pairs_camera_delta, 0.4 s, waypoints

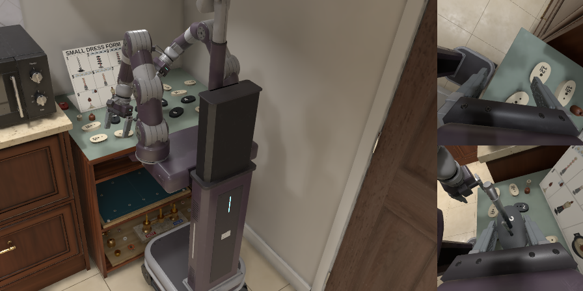R -336 -294 1918, -67 74 -1, -55 -50 67, 57. L -436 -65 1766, -26 92 31, -83 -38 41, 94. Base. Camera 1884, 7 -81 -58

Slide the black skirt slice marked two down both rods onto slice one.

R: position x=-4 y=+64 z=+43 rotation rx=-0.1 ry=+0.1 rz=-0.2 grip=-10 | L: position x=+0 y=+0 z=+0 | base forward=+0 left=+0 turn_left=+0.0
